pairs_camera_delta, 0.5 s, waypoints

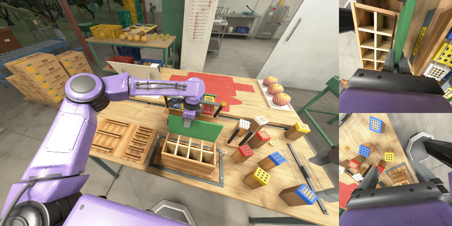R 427 180 318, -1 69 73, -55 61 -58, 94. L 90 53 572, -1 69 73, 26 -70 66, 14. Base. Head 13 47. Camera 676, 0 -69 -73

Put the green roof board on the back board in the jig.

R: position x=-1 y=+0 z=+0 | L: position x=+2 y=+42 z=+43 rotation rx=+0.0 ry=+0.4 rz=-0.2 grip=-14 | base forward=+0 left=+0 turn_left=+0.0
